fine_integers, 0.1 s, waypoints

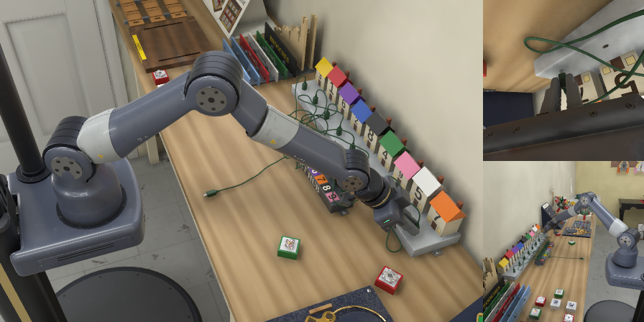R 726 -324 908, 63 -31 -72, 44 90 0, 11. Base. Camera 117 -913 1848, 24 68 -70, 94 -33 0
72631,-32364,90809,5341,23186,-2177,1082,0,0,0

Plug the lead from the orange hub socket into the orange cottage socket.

72631,-32364,89009,5378,23338,-2192,0,25,-27,-4
